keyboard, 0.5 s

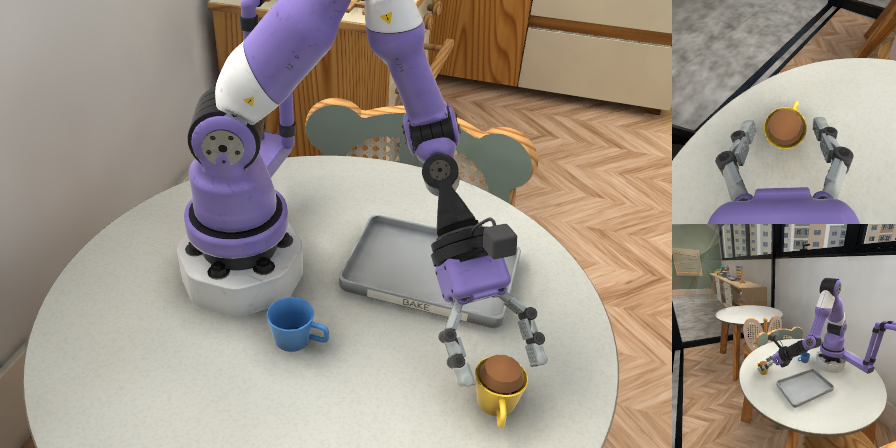R 166 554 472, 26 61 -75, -94 0 -33, 68. Camera 1150, 0 62 79, 100 0 0

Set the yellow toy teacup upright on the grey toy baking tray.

> f2 x25
